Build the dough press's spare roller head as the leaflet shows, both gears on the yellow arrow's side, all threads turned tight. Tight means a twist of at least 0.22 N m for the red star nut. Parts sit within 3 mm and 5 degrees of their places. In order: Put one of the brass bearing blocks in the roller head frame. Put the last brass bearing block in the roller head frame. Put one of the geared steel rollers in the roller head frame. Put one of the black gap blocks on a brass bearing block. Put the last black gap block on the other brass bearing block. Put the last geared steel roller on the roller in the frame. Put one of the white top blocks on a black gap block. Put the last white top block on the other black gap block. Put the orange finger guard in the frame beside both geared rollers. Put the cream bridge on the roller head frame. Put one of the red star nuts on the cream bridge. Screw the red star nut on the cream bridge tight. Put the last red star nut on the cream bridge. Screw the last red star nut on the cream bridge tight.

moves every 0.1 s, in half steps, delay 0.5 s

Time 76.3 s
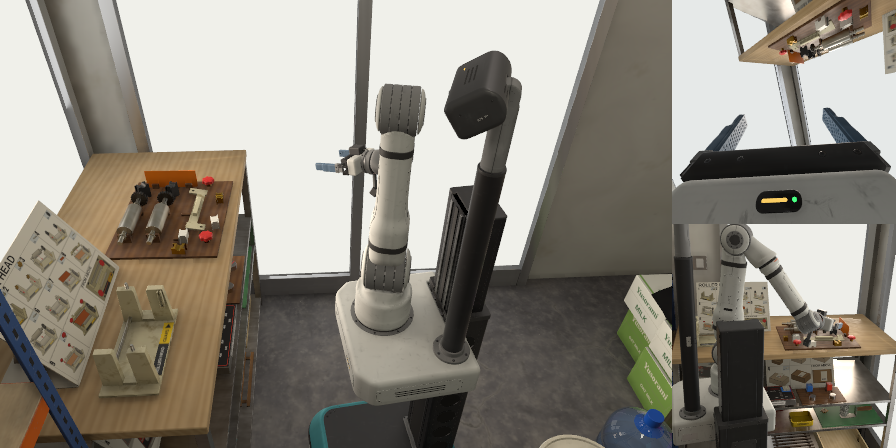C538 R494707583419527552444489418110e531622491

hold
B500500498
B500500493
B500500484
B500500473
B500500463
R502500500 B500500452
B500501444
B500501434
R500500502 B500501424
B500502415
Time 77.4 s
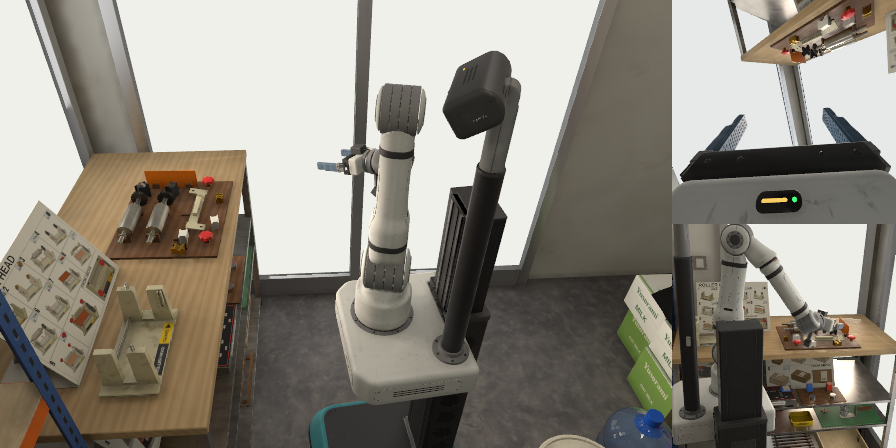C538 R496707584420527554442489419110e531622492

B500503407
R502500500 B500503401
B500505395
R500500500 B499506390
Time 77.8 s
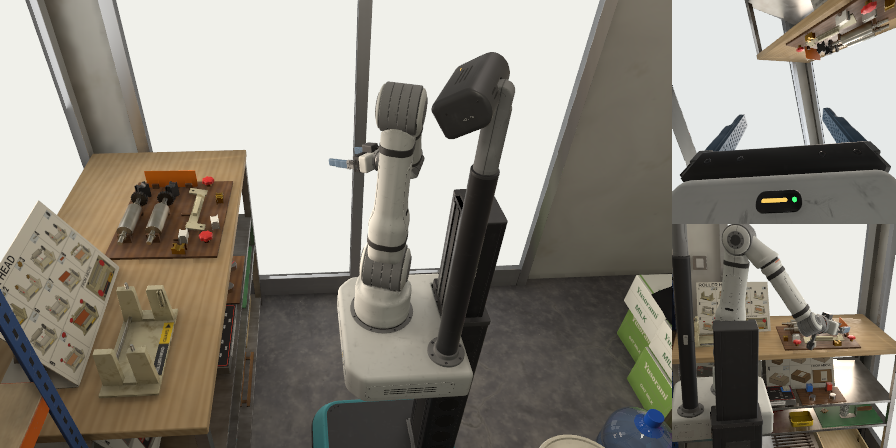C538 R506707589426527562434489426110e532622494

R504498496500502500500 B501506385
B502506379
B498511382
B497512382
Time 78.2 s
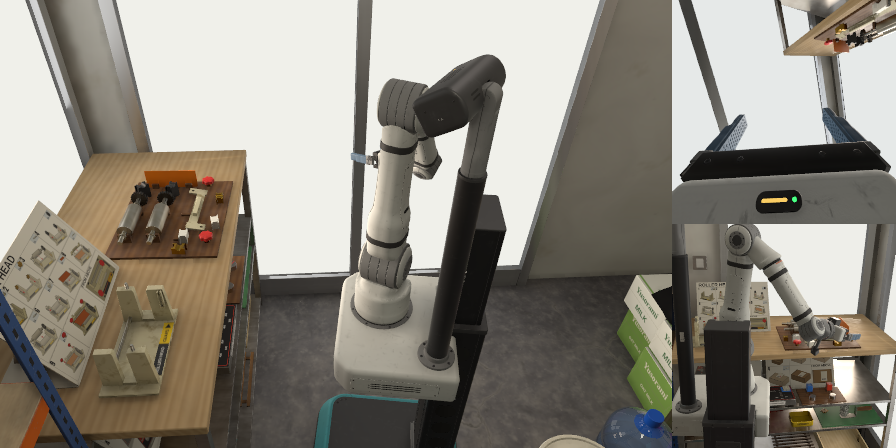C538 R525707596438527574422489439110e533622497

B501506386
B500510386
R498502502 B496516398
B498511402
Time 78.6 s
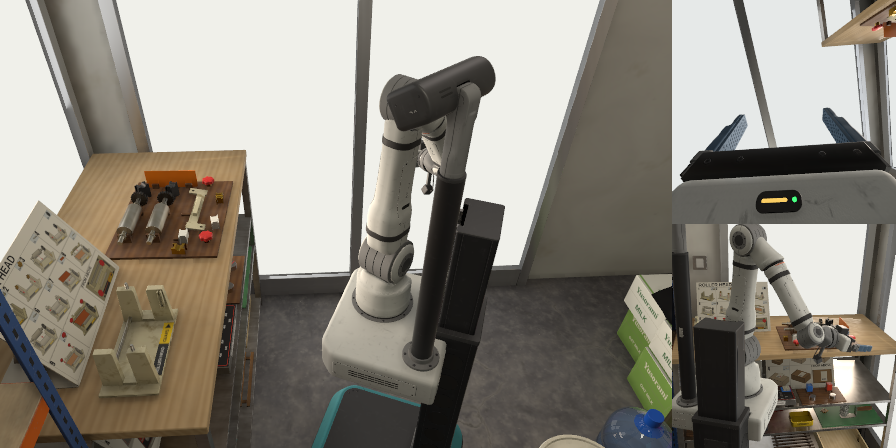C538 R552707600458527587409489460110e536622501

B499509400
B495516411
R497492480 B496515422
B498510430
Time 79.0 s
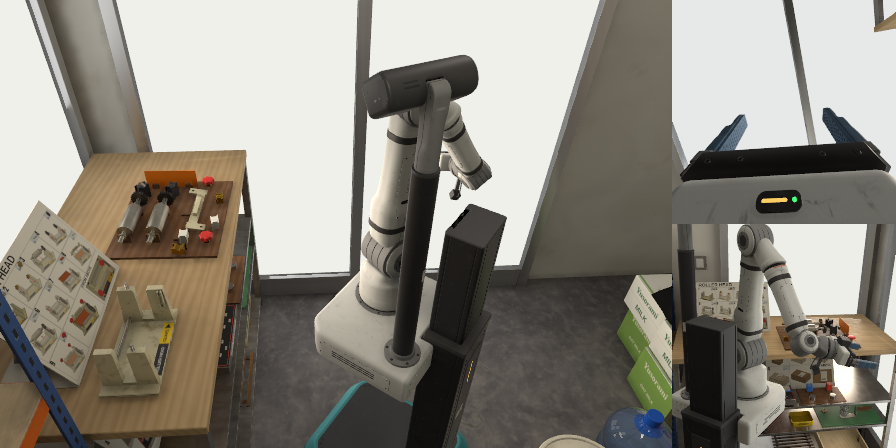C538 R583708595484528595402489487110e541622502

B500512428
B500516433
B503514432
B503515433
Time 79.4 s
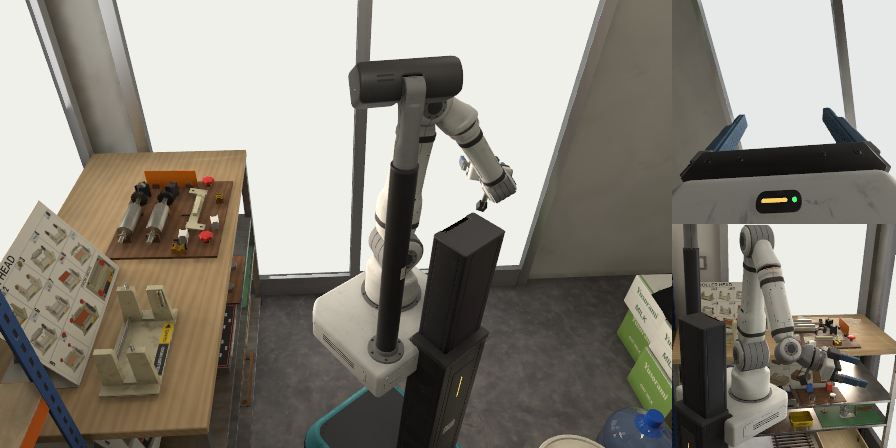C538 R610707579510528596401489513110e545622502

B502518444
R493494489 B502518450
B504516456
R503504512500498500500 B503518466
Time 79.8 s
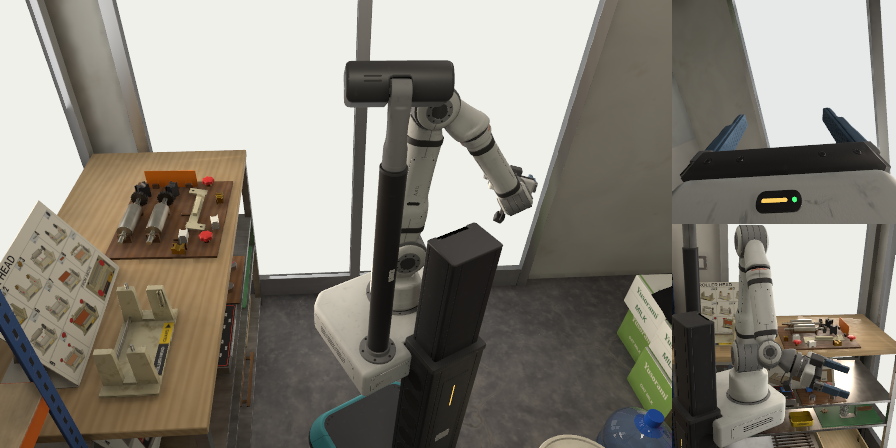C538 R624706565525527593405489529110e549622502

B503520477
B505519486
B510519492
B518519493
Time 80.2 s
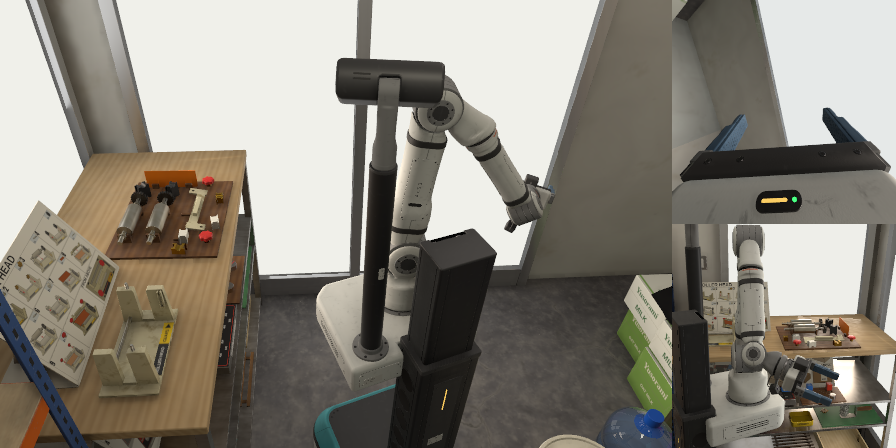C538 R635706553537527589409489541110e551622501

B528519491
B538518486
B546517484
B552516482
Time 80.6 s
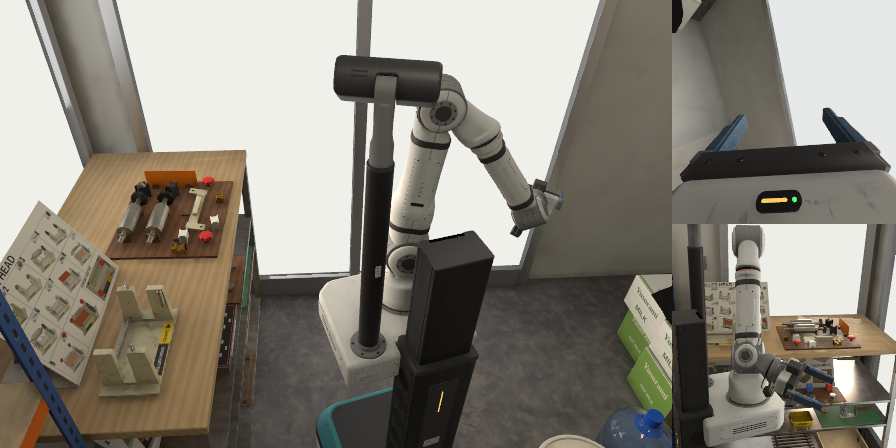C538 R639706549541526587411489545110e553622501

B556515482
B559514481
R500500502 B560513481
R500500502 B559512481
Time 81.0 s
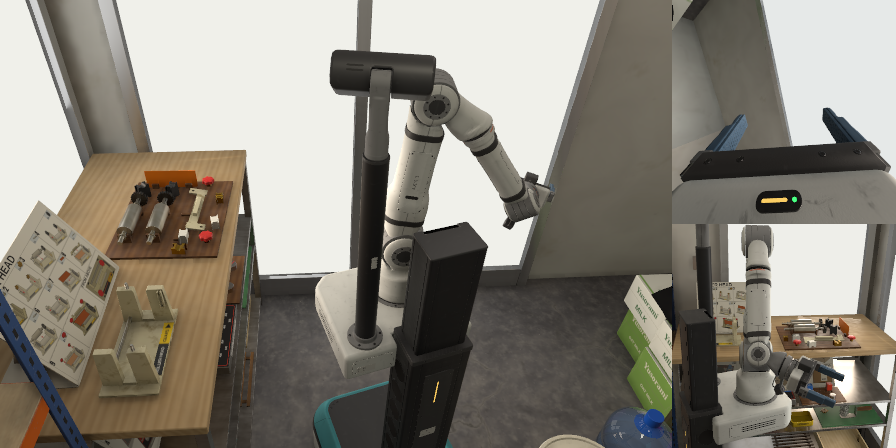C538 R635707560539526588411489543110e549622510

B555512481
B550511481
B543511481
B534510481
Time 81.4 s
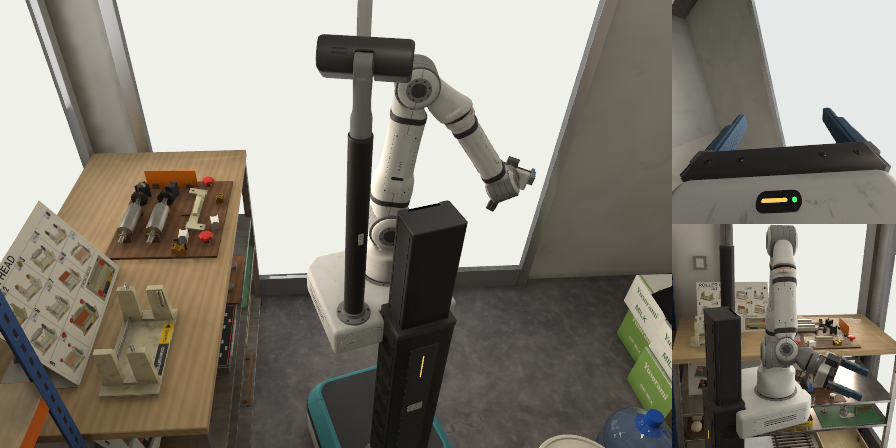C538 R628707578539527588410489543110e542622530

B524510481
B514510481
B507510483
B504510493
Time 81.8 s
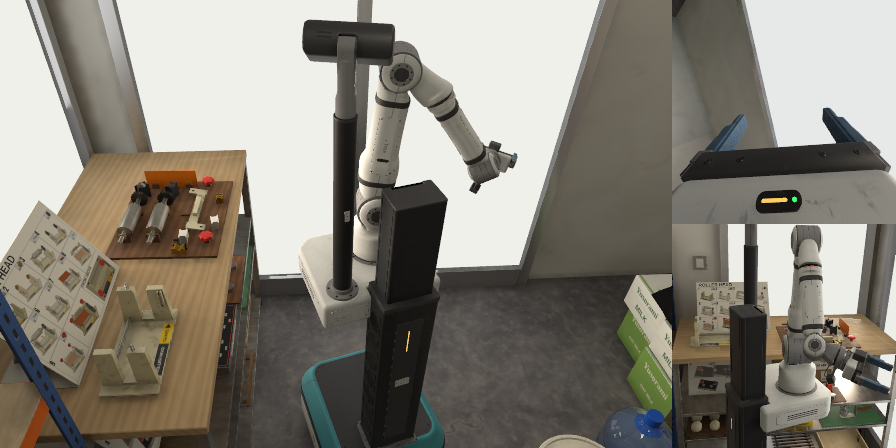C538 R620707601539527588410489543110e535622550

B505510505
B506510518
B506510533
R498500502 B508510547
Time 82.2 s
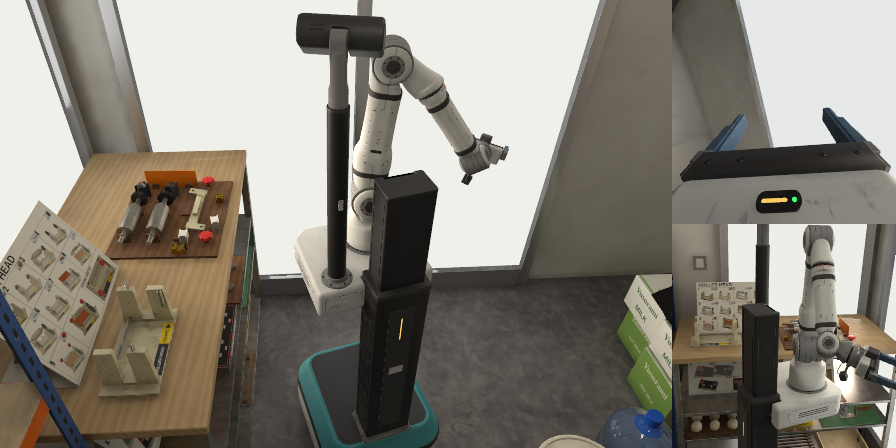C538 R617707610540527588411489544110e532622559

B509510559
B511509566
B511507572
B512508580
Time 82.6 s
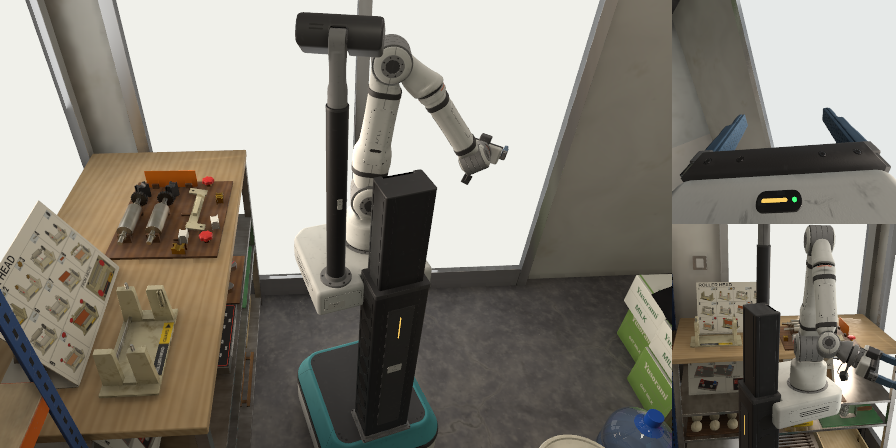C538 R617707611539527588411489543110e532622560

B513507587
B513505591
R504502500 B513505598
B514506603
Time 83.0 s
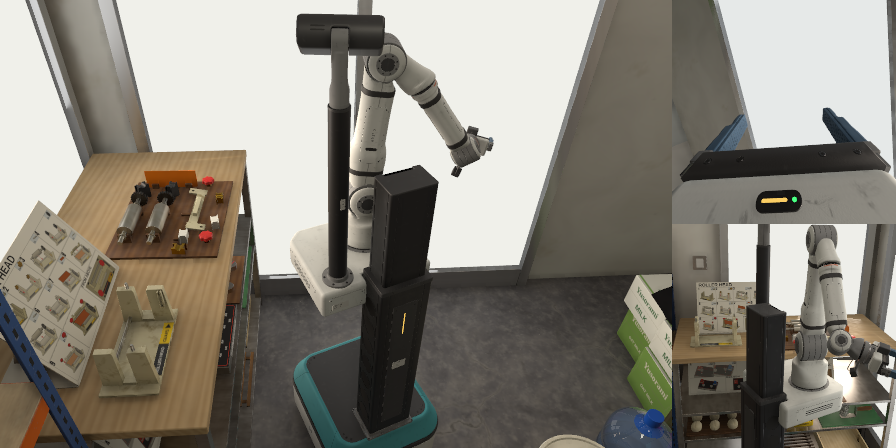C538 R606706624528527592406489532110e528622563

B513503605
R504500500 B512501611
B513503616
B514503617
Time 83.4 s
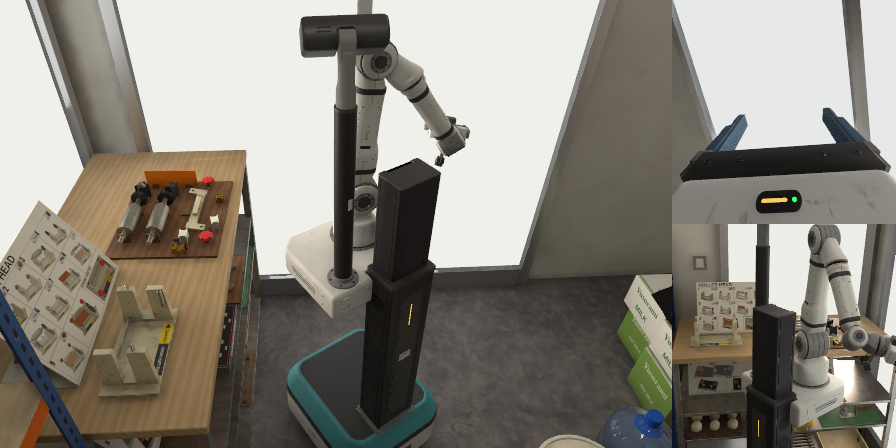C538 R587707641510527596402489514110e522622567

B511498609
B511499610
R504500500500498500500 B514503605
B511498596
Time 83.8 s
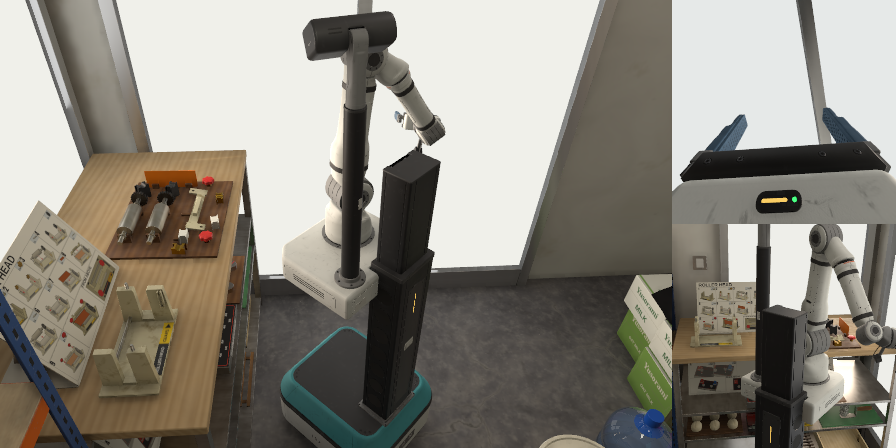C538 R562707657488527596401489491110e514622569

B510495594
B512499591
B509497585
B506493577
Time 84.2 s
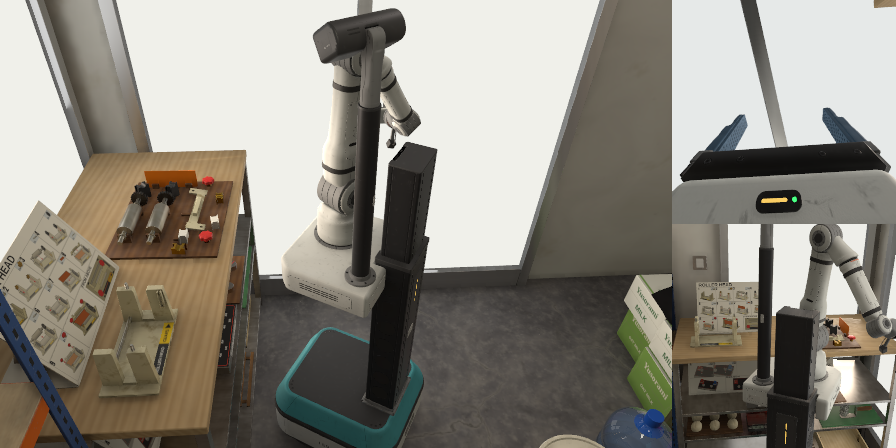C538 R529707667463527589407488465110e505622570

B507495573
R498500498500500500500 B506497567
R491496489 B504494559
R510502507 B504494551
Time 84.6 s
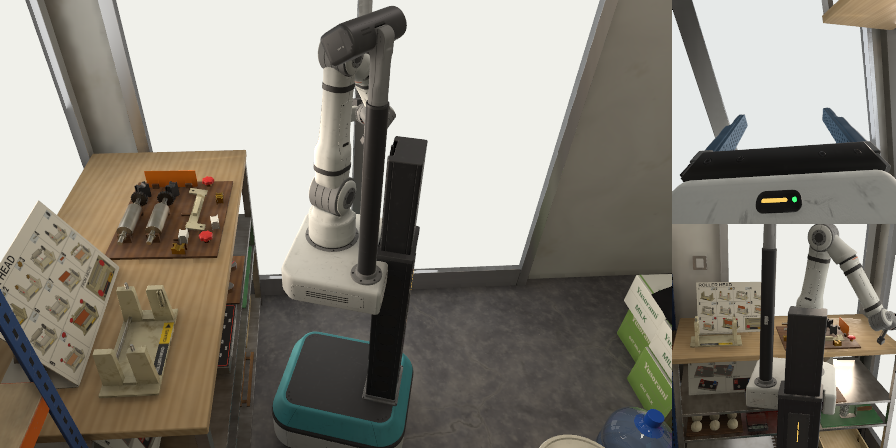C538 R498707667444527578417489445110e498622568

B504496540
B503495531
hold
R506502506
